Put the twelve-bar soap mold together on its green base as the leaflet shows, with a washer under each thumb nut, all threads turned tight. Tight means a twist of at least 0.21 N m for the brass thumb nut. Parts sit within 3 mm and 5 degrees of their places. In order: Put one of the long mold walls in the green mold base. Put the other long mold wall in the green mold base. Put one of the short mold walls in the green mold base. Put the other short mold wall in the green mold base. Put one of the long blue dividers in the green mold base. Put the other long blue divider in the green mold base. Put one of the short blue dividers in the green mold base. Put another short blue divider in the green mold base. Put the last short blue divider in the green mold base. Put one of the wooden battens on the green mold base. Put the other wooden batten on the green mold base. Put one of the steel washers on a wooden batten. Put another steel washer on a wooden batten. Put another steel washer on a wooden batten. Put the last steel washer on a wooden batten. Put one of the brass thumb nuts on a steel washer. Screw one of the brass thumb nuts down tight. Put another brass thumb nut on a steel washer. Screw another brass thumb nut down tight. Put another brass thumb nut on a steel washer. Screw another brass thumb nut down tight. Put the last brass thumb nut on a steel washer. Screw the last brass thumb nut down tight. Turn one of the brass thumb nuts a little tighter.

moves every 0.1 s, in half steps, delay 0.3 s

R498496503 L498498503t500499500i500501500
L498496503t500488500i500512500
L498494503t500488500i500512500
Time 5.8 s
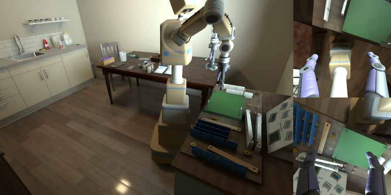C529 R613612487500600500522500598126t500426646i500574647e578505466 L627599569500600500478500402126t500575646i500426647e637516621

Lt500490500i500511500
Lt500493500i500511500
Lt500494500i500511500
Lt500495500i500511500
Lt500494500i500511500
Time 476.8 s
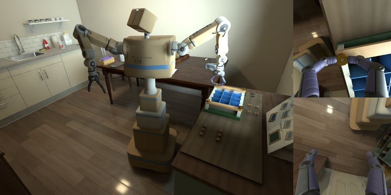C529 R389639536500600500596500471126t500426646i500574647e371530571 L643652560500600500578500437021t500519629i500481629e626530546

L501496503500430500500
L501498503500472500500
hold
hold
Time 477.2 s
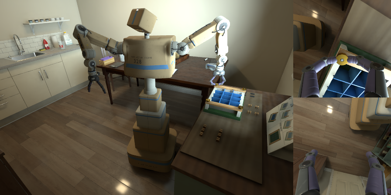C529 R389639536500600500596500471126t500426646i500574647e371530571 L643652560500600500600500507021t500519629i500481629e626529550

L499496502500452500500
L499496502500404500500
L499498502500382500500
L499498502499388502500
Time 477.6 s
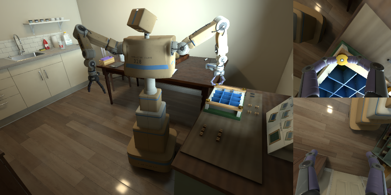C529 R389639536500600500596500471126t500426646i500574647e371530571 L643652560500600500599500516021t500519629i500481629e625529551

L499496502499430502500
L499498502500474500500
hold
hold
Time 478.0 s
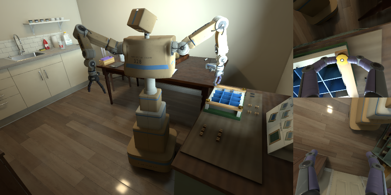C529 R389639536500600500596500471126t500426646i500574647e371530571 L643652560500600500559500581021t500519629i500482629e625528555

hold
hold
hold
hold
hold
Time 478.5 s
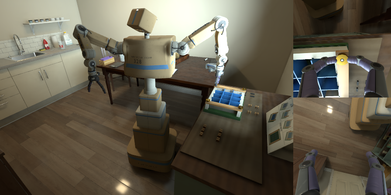C529 R389639536500600500596500471126t500426646i500574647e371530571 L643652560500600500554500584021t500519629i500482629e625528555

L499498502500452500500
L499498502500402500500
L499498502500380500500
L499498502498380499500t500484491i500525486
L499498502498380499500
L499500502500378500500
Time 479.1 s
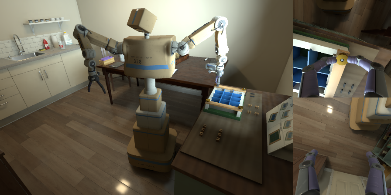C529 R389639536500600500596500471126t500426646i500574647e371530571 L643652561500600500502500600021t500519629i500482629e625528558

L499500502499378502500
L500498500500386500500
L500500500500430500500
L500500500500472500500
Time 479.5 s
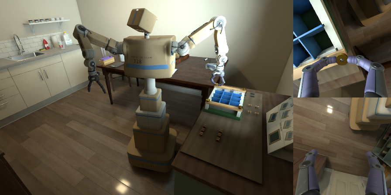C529 R389639536500600500596500471126t500426646i500574647e371530571 L643652561500600500424500565021t500519629i500481630e625528564

hold
hold
L500500500500550500500
L500500500500598500500t500486492i500523487
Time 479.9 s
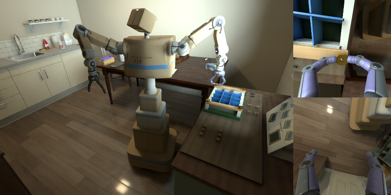C529 R389639536500600500596500471126t500426646i500574647e371530571 L643652561500600500408500538021t500519629i500481630e624528565

L500500500500618500500t500487493i500522489
L499500502500622500500t500488493i500521489
L499500502500622500500i500520490
L499500502500624500500
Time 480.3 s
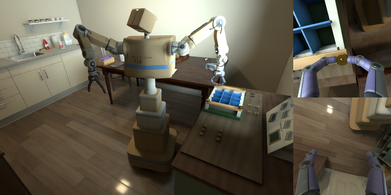C529 R389639536500600500596500471126t500426646i500574647e371530571 L643652561500600500442500581021t500519629i500481630e625528562

L499498502500620500500t500488494
L499498502500624500500i500519491
L499500502500622500500
L499500502500622500500
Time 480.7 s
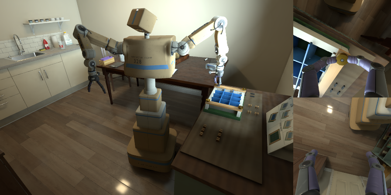C529 R389639536500600500596500471126t500426646i500574647e371530571 L643652560500600500524500597021t500520629i500482630e625528557

L499498502500618500500
L499498502500612500500
L499500502500570500500
L501498503498528499500
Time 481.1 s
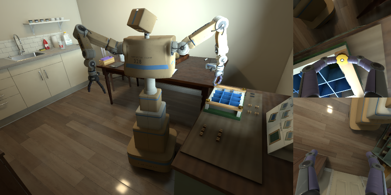C529 R389639536500600500596500471126t500426646i500574647e371530571 L643652560500600500590500543021t500520629i500481630e625528552

L501498503
hold
hold
hold
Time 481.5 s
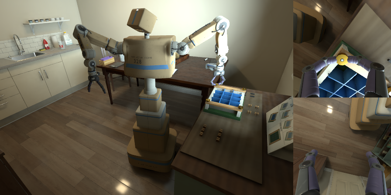C529 R389639536500600500596500471126t500426646i500574647e371530571 L643652560500600500599500512022t500520629i500481630e626529551

L501498503500544500500
L501498503500582500500
L499500502500564500500
L501500503500524500500
hold
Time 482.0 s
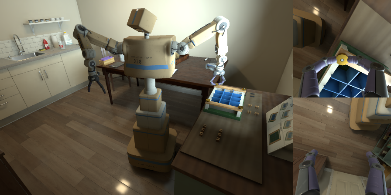C529 R389639536500600500596500471126t500426646i500574647e371530571 L643652560500600500599500483022t500520629i500481630e626529549

hold
L499498502500544500500
L499498502500582500500
L501500503500564500500
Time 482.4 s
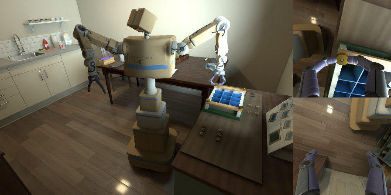C529 R389639536500600500596500471126t500426646i500574647e371530571 L643652560500600500596500473022t500519629i500481630e626529548

L501498503498524499500
L501498503
L501500503500500500500
hold
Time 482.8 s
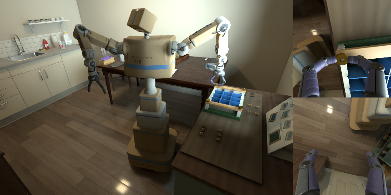C529 R389639536500600500596500471126t500426646i500574647e371530571 L643652560500600500578500438022t500520629i500481630e626530546

L501498503500508500500
L501498503500546500500
L501498503500578500500
L500500500500562500500
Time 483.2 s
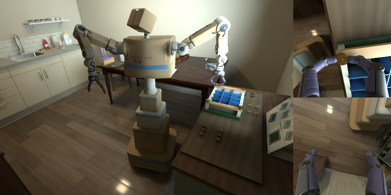C529 R389639536500600500596500471126t500426646i500574647e371530571 L643652560500600500577500436022t500520629i500481630e626530546

hold
L501498503498506499500
hold
hold
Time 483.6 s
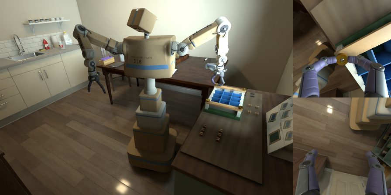C529 R389639536500600500596500471126t500426646i500574647e371530571 L643652560500600501548501412022t500520629i500481630e626531544

L500498500500544500500
L500498500500582500500
L501500503500566500500
hold
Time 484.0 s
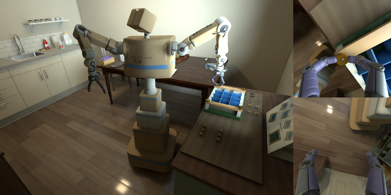C529 R389639536500600500596500471126t500426646i500574647e371530571 L643652560500600500537500407022t500520629i500481630e626531543

hold
hold
L499498502499546502500
L499498502499584502500
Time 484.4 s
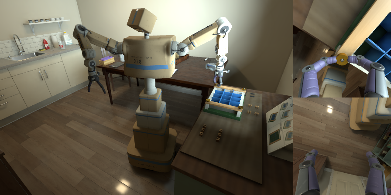C529 R389639536500600500596500471126t500426646i500574647e371530571 L643652561500600500510500401022t500520629i500481630e626531542

L500500500500566500500
hold
L506498499498508499500
hold
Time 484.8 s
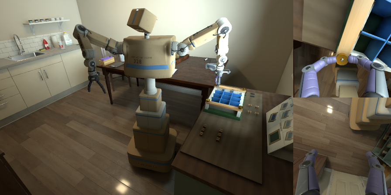C529 R389639536500600500596500471126t500426646i500574647e371530571 L642652561499600501472500404022t500520629i500481631e626532540

hold
L507498500498498499500t500492496i500515493
L507498500498492499500t500497499i500506498
L506500499500476500500t500501500i500499500
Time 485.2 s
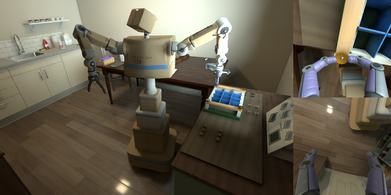C529 R389639536500600500596500471126t500426646i500574647e371530571 L642652561500600500469500405021t500519629i500481631e626532540

L507500497500464500500t500503500i500497500
L506500499498472499500t500504500i500496500
Lt500506500i500494500
Lt500504500i500495499
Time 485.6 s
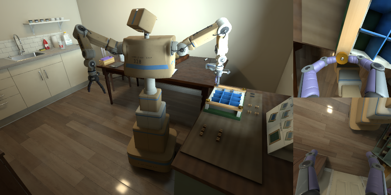C529 R389639536500600500596500471126t500426646i500574647e371530571 L642652560500600500483500401026t500522630i500479631e626532541

Li500497499
Lt500492501i500505500
Lt500493500i500505500
Lt500495500i500505500
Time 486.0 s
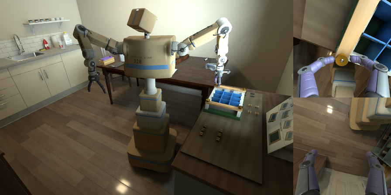C529 R389639536500600500596500471126t500426646i500574647e371530571 L643652560500600499488500401037t500527630i500473630e626532541

Lt500503500i500505500
Lt500500498i500505498
Lt500492495i500515492
Lt500486492i500522486
L500496500t500491496i500516492
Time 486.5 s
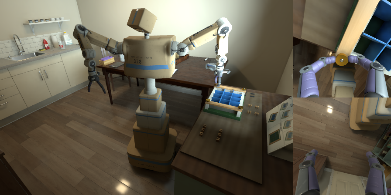C529 R389639536500600500596500471126t500426646i500574647e371530571 L643652560500600500488500401027t500523630i500479631e626532541

L500494500500508500500t500490496i500517492
L499494502500548500500t500488495i500520490
L499496502500590500500t500486493i500522487
L499496502500610500500t500485492i500525485
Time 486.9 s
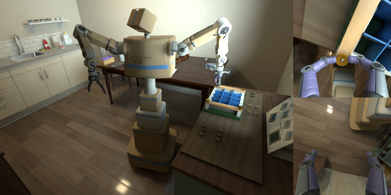C529 R389639536500600500596500471126t500426646i500574647e371530571 L643652561500600500488500401023t500520629i500480629e626532541

L503496499500606500500t500485491i500526484
L499498502500568500500i500525485
L498498503500528500500
hold
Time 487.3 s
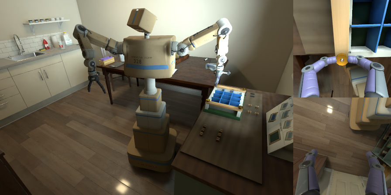C529 R389639536500600500596500471126t500426646i500574647e371530571 L643652560500600500432500427021t500519629i500481629e626533538

hold
L499498502500546500500
L499498502498584499500
L499498502498566499500
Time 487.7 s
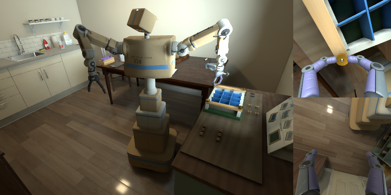C529 R389639536500600500596500471126t500426646i500574647e371530571 L643652560500600500419500441022t500520629i500481629e626534537

L496496509502528501500
hold
L497496512
Lt500489494i500518490
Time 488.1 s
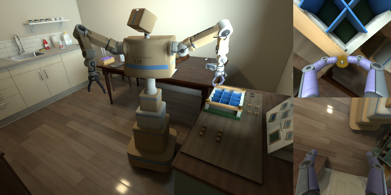C529 R389639536500600500596500471126t500426646i500574647e371530572 L643652559500600499402500478020t500519629i500483629e626535536

Lt500496498i500507497
Lt500501500i500499500
Lt500503500i500498500
Lt500504500i500497500
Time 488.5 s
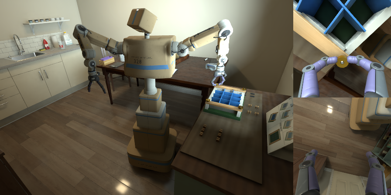C529 R389639536500600500596500471126t500426646i500574647e371530572 L643652559500600500402500479021t500520629i500482629e626535536

Lt500514503i500487502
Li500485502
Lt500507501i500489501
Li500497501
